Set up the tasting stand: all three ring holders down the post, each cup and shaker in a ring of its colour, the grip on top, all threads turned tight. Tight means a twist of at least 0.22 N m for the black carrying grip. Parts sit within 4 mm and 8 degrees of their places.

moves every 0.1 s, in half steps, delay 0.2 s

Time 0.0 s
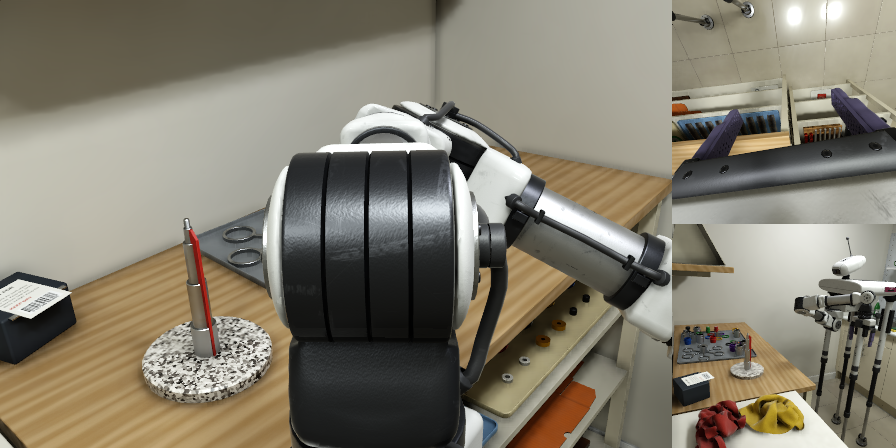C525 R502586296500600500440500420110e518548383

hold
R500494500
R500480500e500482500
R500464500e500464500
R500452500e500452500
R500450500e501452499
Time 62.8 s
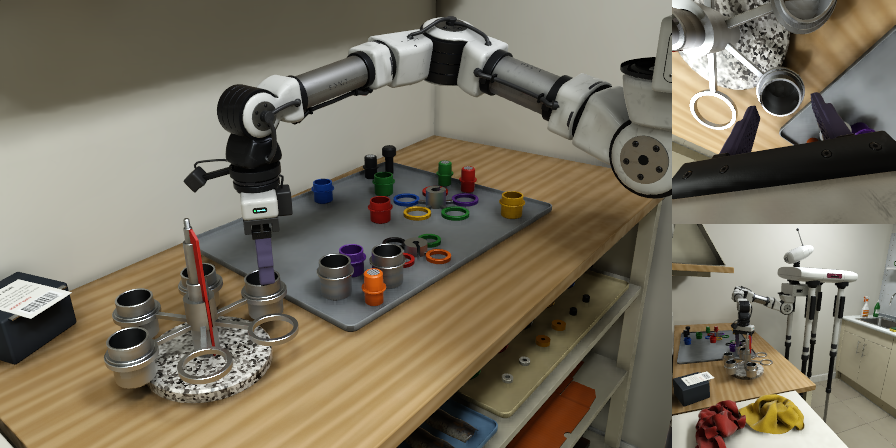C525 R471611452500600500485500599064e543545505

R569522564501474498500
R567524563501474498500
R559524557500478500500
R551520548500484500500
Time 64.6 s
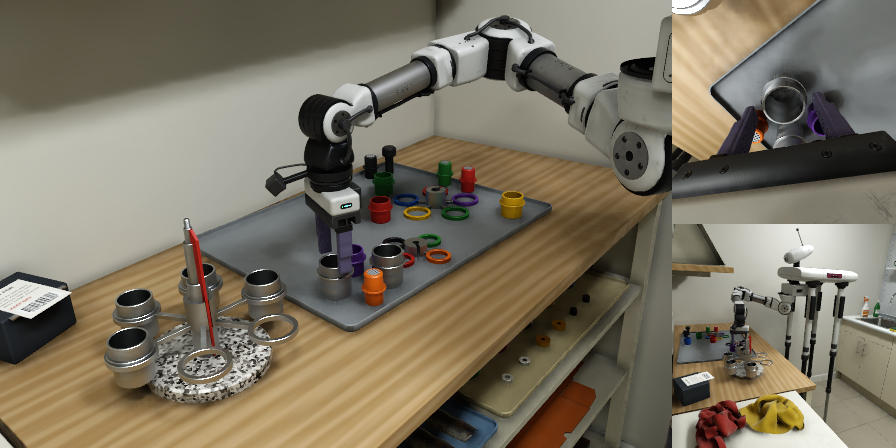C525 R495622474500600500460500592068e569549523

hold
hold
hold
hold
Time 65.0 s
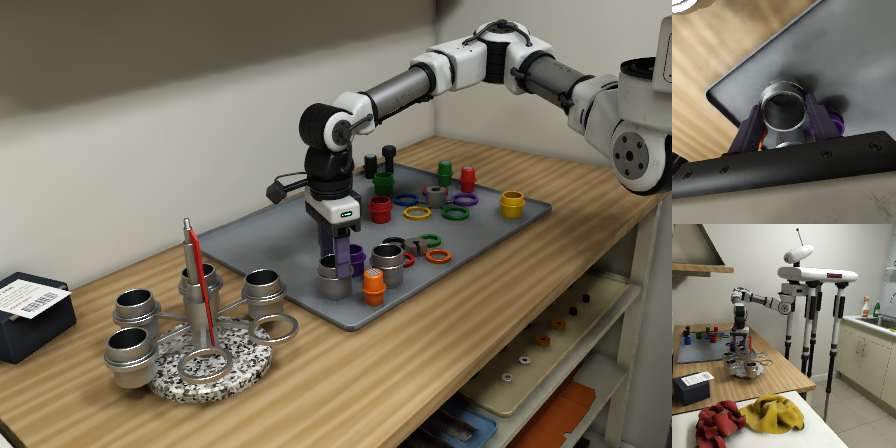C525 R495625474500600500460500592050e569550523

hold
R500474500e503496500
R498446496
R491424485
R484418472
R473424453
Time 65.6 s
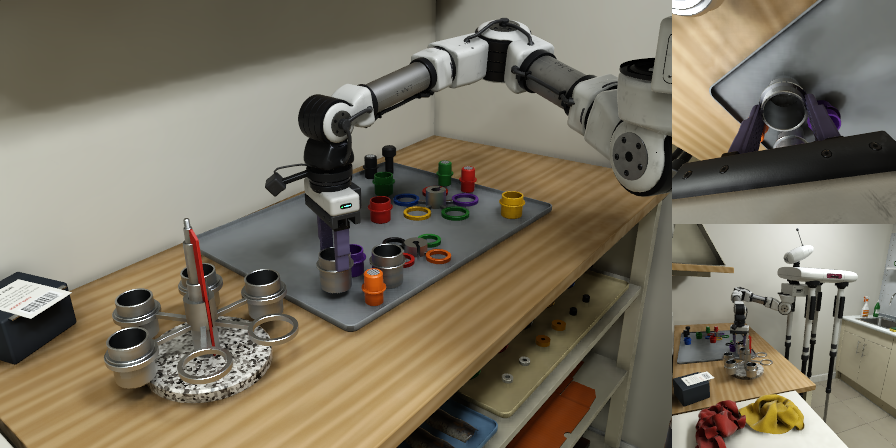C525 R495620474500600500460500592050e570548523

R464434439
R455448424
R448458414
R446466407
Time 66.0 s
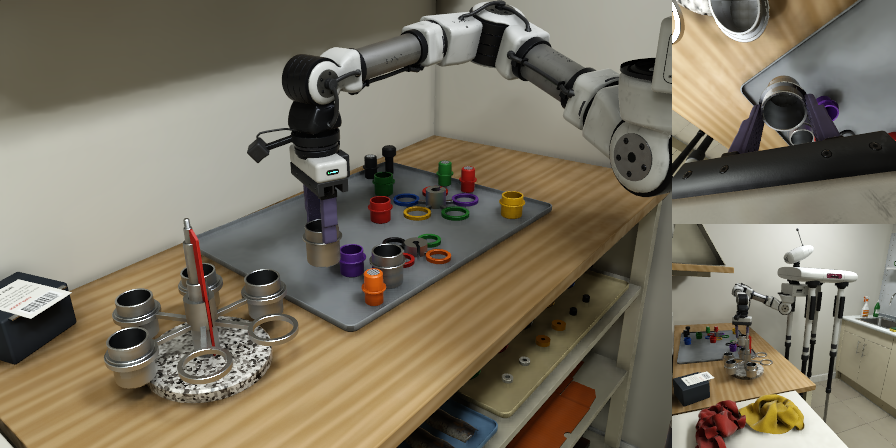C525 R490604465500600500460500592050e563541518

R445470405
R445472405
R443472407
R443474407
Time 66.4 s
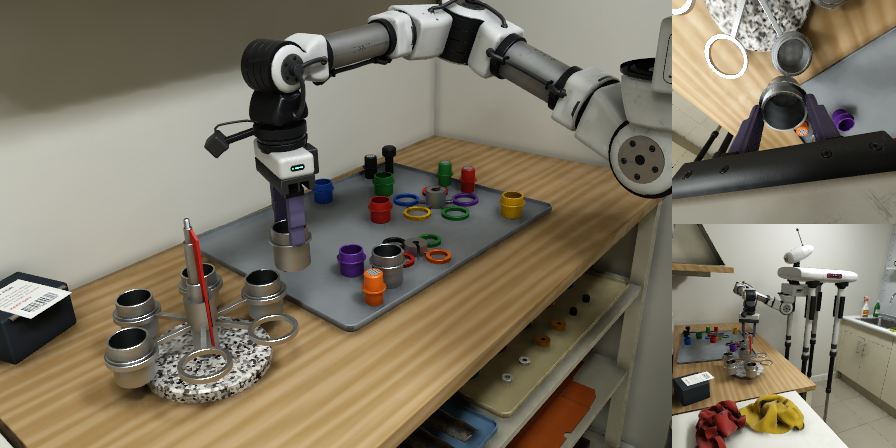C525 R479596446500600501461500592050e547537505

R445474408
R447480410
R450492415
R457512425497500500500
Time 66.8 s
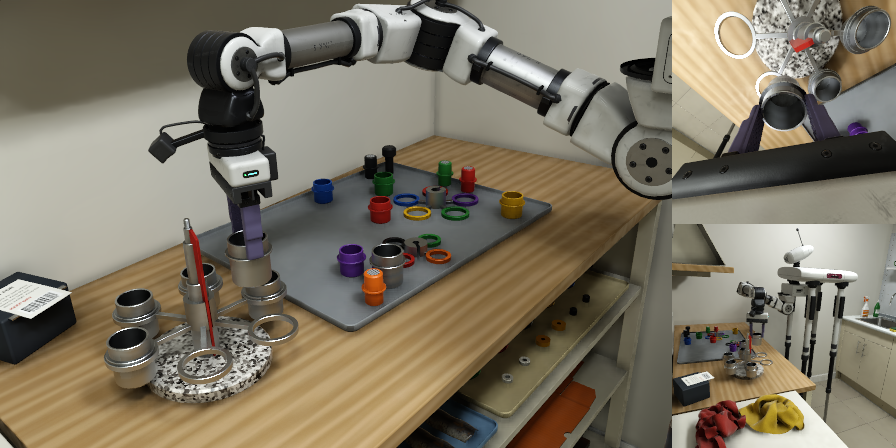C525 R467591427500600501461499592050e533536488

R464526439
R474538459500500500500
R483542474
R491540485
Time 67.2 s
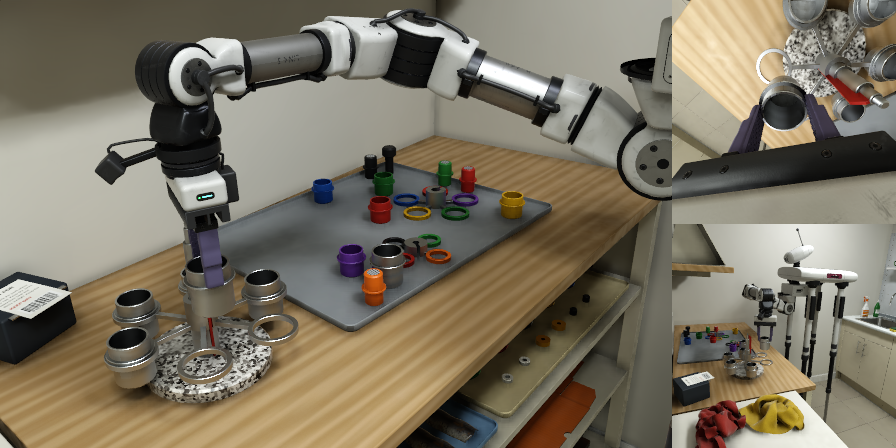C525 R459591412500600500461500592050e524539472

R495534493
R498528496
R497522498
R498518499
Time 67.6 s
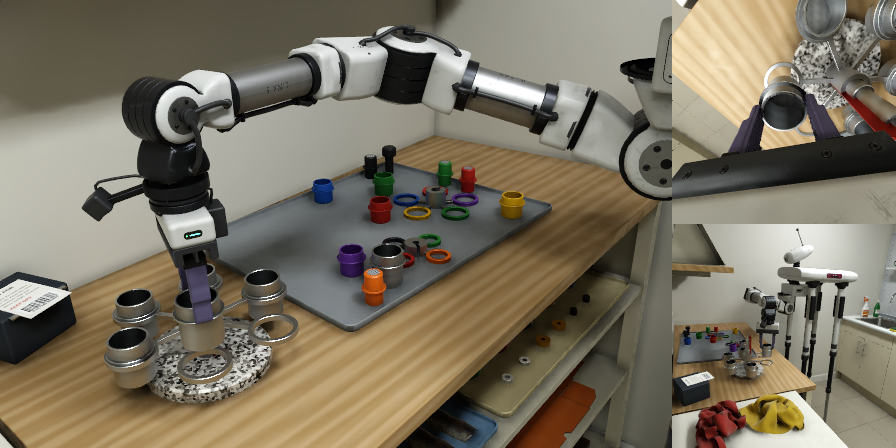C525 R455600407500600500460500592050e521543468

R500514500
R500508500
hold
hold
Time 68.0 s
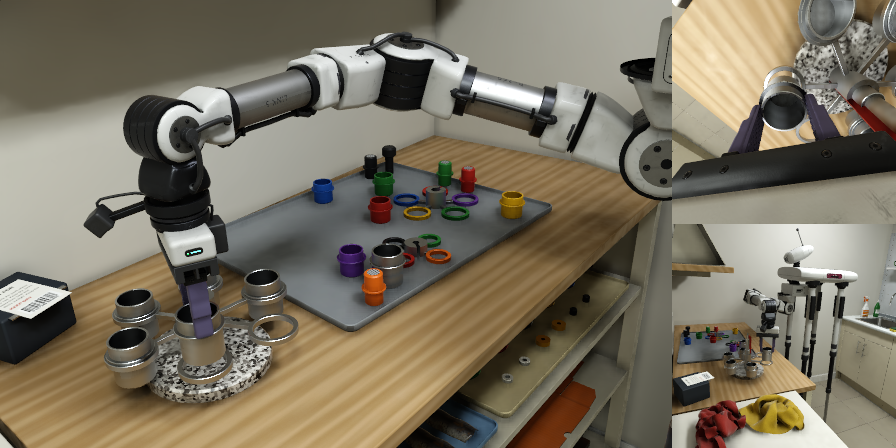C525 R455604406500600500460500592050e521545468

R500506500
R497512500
R496516502
R499514502
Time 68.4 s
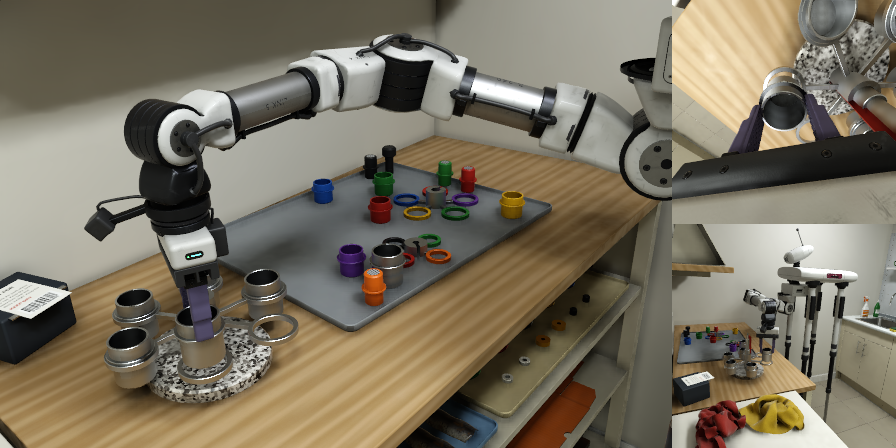C525 R455606406500600500460500592050e520545468

R500516500
R500516500
R500512500
hold
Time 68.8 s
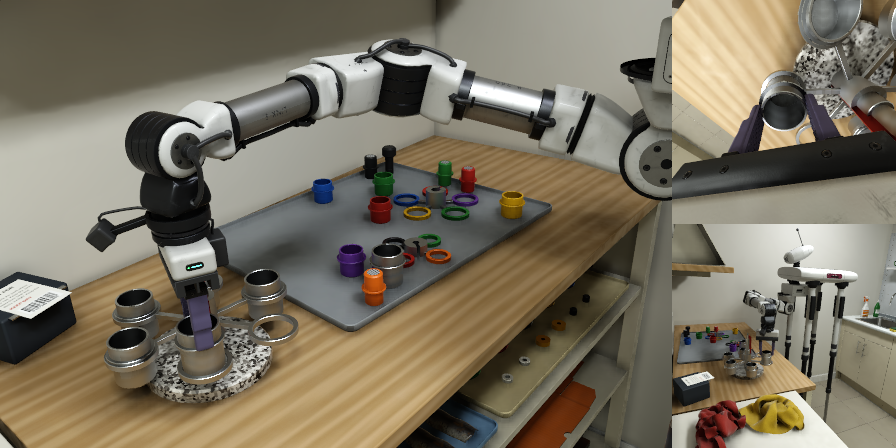C525 R454609407500600500460500592050e520547469

hold
hold
R500514500
R500528500
R500534500
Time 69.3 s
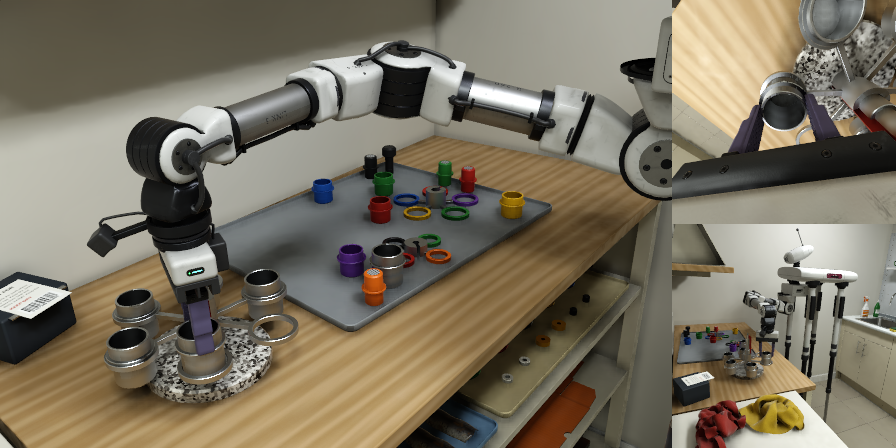C525 R454610407500600500460500592050e520548469

R500528500500500500514
R500518500
R500508500
hold
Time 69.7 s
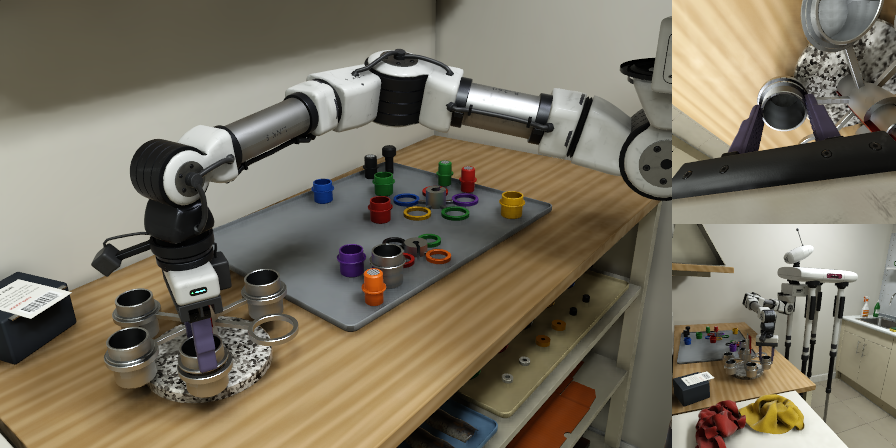C525 R454616407500600500460500592050e519551469

hold
hold
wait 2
R502476501
R506454502
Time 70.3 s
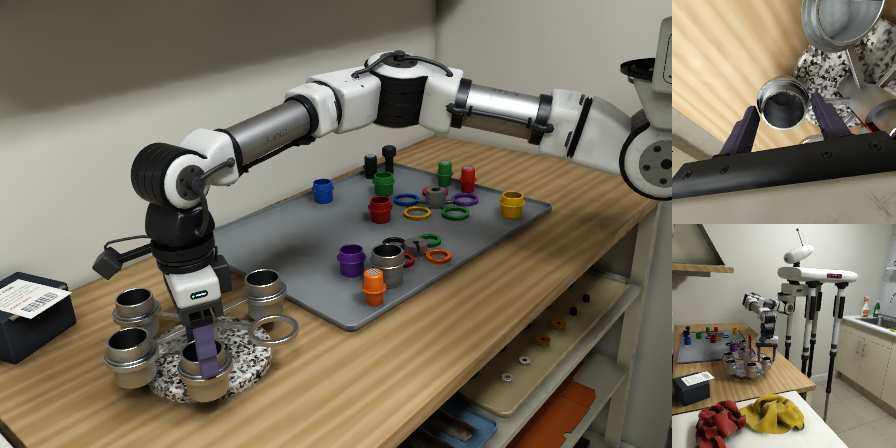C525 R454617407500600500460500592064e519551469

R523450516
R544462532
R562482551
R573498563500500500500
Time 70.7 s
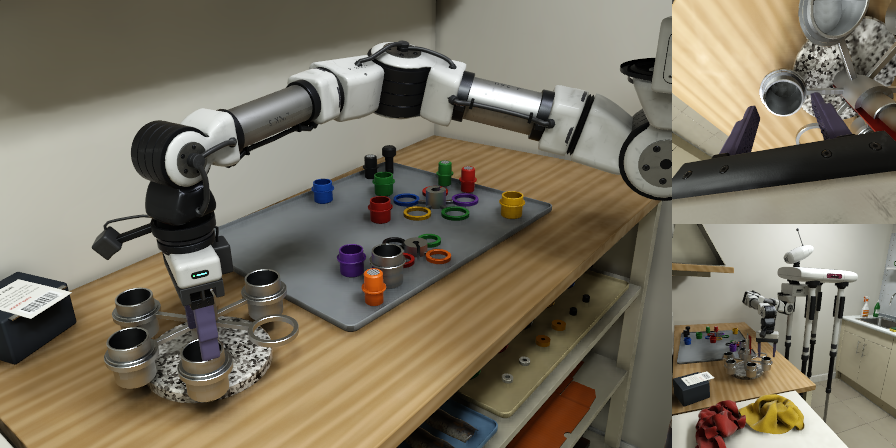C525 R456610408500600500460500592064e521547471

R576512575
R572514580500500500500
R567514583
R564514586500500500503
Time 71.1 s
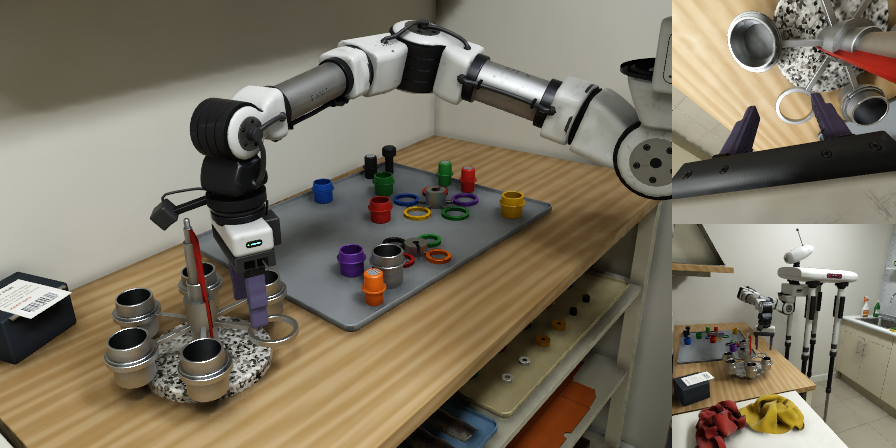C525 R471609420500600500460500592064e530543488

R564514586
R564514586
R564514586
R564514586501500498500
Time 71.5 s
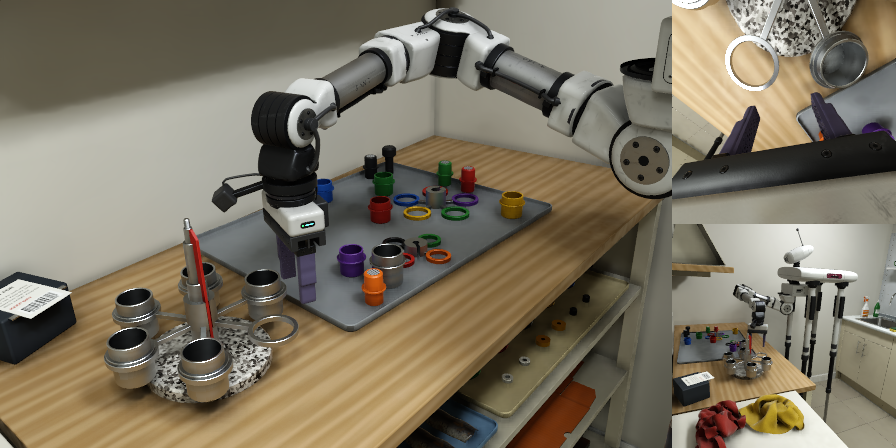C525 R484611438499600500460500592064e545541505

R563512588
R563512588
R564512586
R564510584
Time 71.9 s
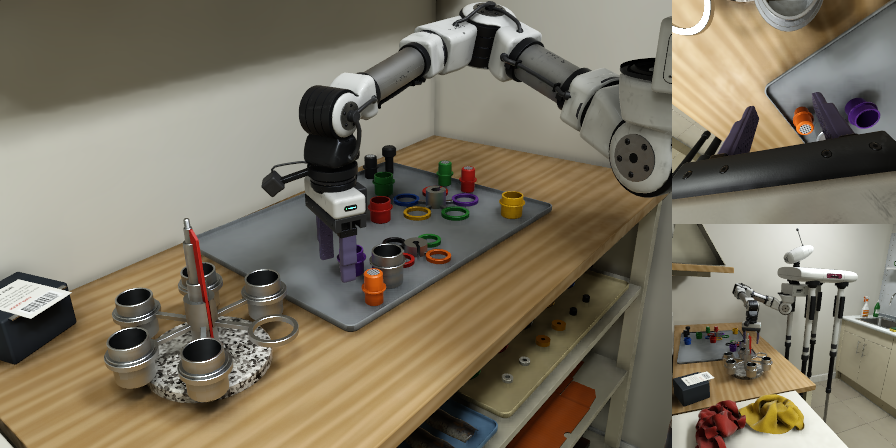C525 R498614456499600500460500592067e563541518

R557508576
R548508566
R536508551
R526504535
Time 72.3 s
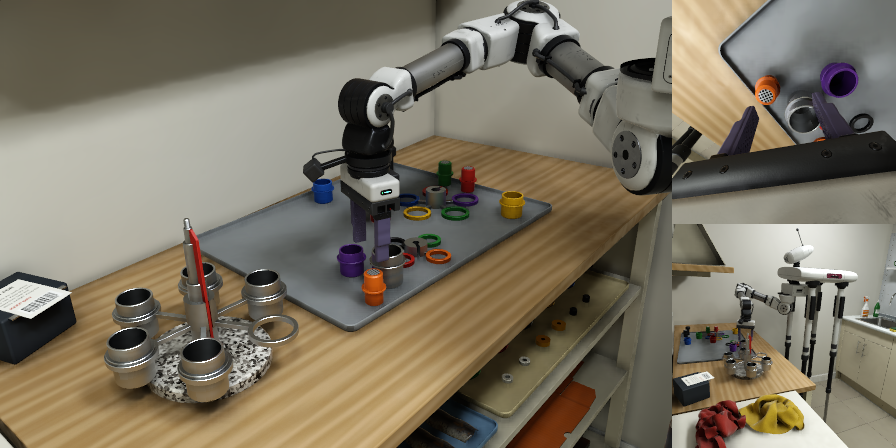C525 R511616473499600500460500592067e583542526

R512502517
R503500505
hold
hold
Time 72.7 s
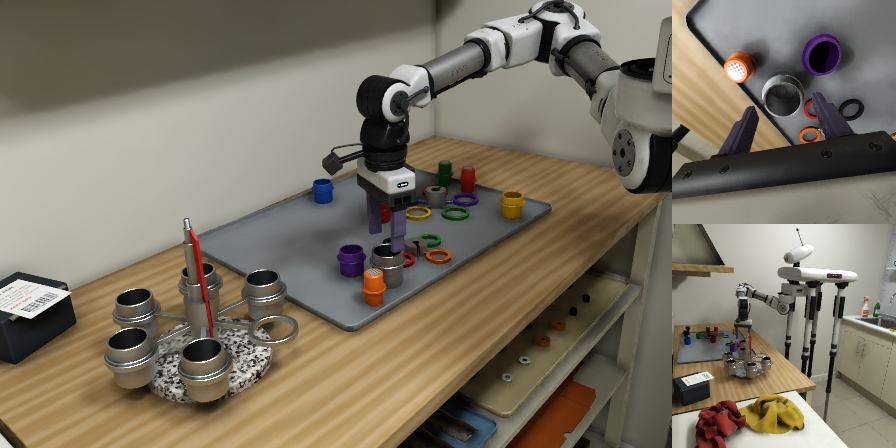C525 R516617481500600500460500592067e593543528

R502518497
R504534495
R502538497
R500530500500500500472
